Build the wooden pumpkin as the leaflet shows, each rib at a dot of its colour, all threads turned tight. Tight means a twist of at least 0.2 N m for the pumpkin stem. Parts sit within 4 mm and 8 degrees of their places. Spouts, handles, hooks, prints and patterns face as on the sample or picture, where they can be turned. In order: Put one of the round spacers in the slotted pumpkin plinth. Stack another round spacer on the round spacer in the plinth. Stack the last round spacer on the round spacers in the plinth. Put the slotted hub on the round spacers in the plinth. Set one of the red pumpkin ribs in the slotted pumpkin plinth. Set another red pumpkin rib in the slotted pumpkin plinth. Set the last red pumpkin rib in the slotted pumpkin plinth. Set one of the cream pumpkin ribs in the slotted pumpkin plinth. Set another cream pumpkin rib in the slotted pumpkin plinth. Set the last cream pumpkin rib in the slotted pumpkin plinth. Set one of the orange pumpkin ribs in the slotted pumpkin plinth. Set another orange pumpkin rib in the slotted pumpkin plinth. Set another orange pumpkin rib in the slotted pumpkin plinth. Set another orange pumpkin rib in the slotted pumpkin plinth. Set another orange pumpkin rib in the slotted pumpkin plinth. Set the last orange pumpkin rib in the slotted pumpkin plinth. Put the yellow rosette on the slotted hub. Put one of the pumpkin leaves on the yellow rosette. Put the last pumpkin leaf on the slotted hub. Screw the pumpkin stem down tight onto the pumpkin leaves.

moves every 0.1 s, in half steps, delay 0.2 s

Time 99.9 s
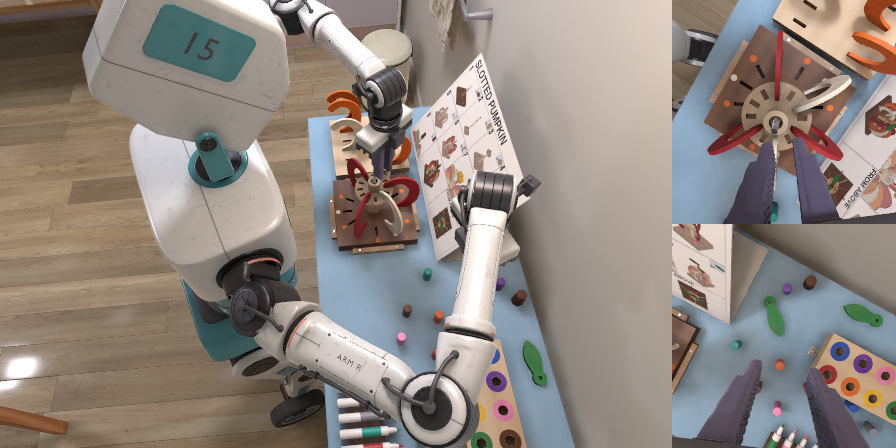C560 R556713346512599506541500409046e523660272 L514733419500600500568500574019e466663477

L461510595502456501500
L461510595502458501500
L462510593502458501500
L464512592500456503500
L463514589499458502500
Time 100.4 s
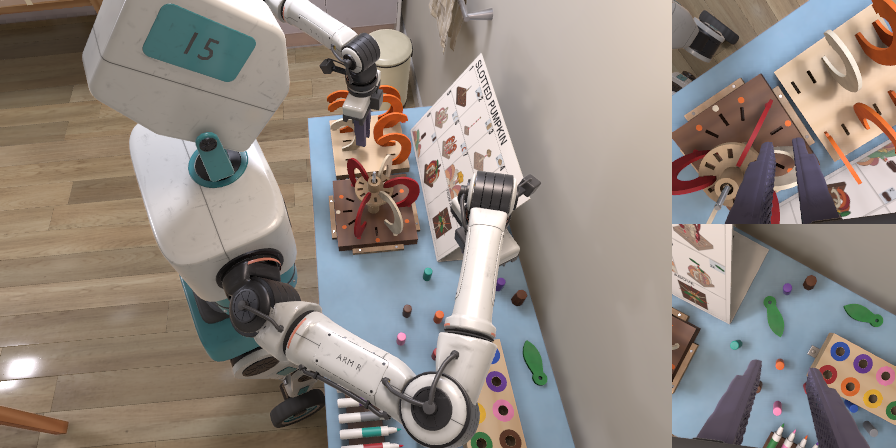C560 R556713346512599506541500409046e523660272 L503735445501600500531500595019e445666493

L466514583500462500500
L474514564503470500500e449506512
L481512542502480501500
L492506519
L498504506502498501500
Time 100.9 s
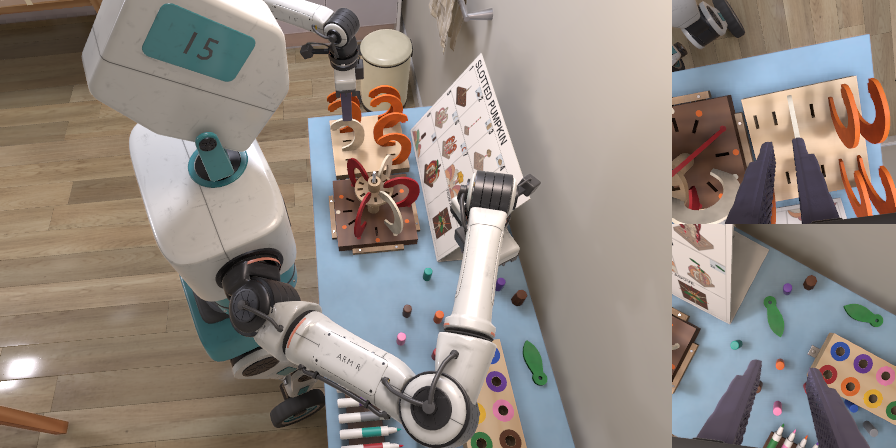C560 R555712346512599506541500409046e523660272 L494739468501600499494501600019e425670500

hold
hold
L500514500
L500528500
L501540498
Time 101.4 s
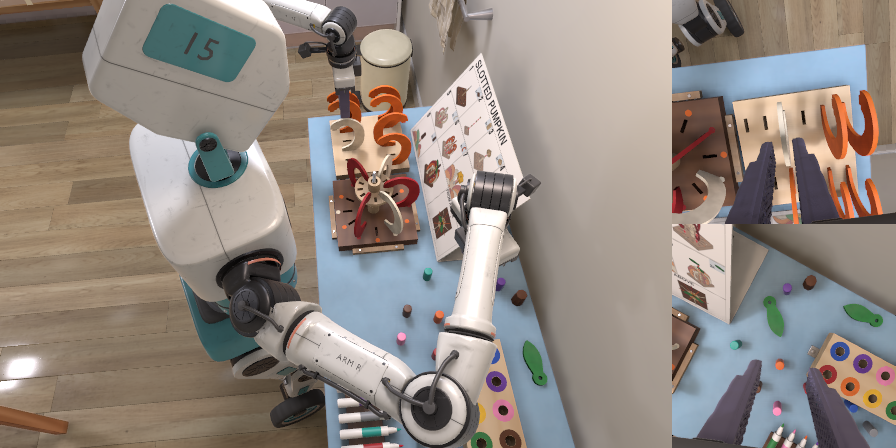C560 R556713346512599506541500409046e523660272 L493740470500600500490500600019e424670500

L501546498
L500540500
L500530500
L500516500
hold
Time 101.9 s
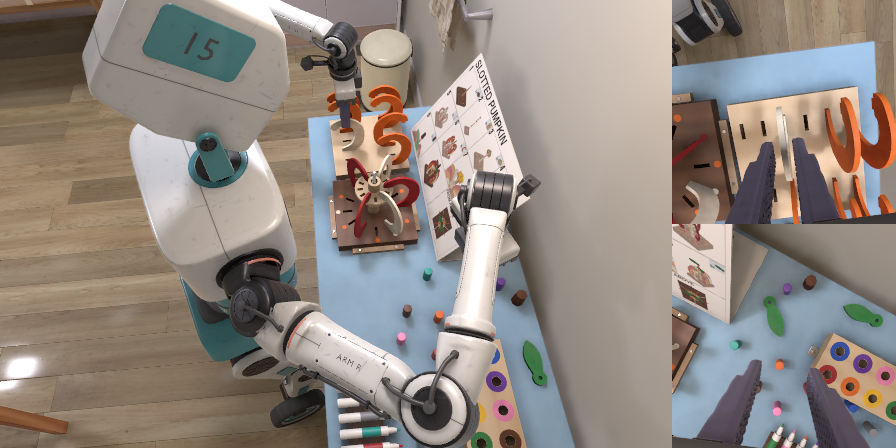C560 R556713346512599506541500409046e523660272 L493750470500600500490500600019e425674500

L502500501
hold
L500500500500500500481
hold
hold
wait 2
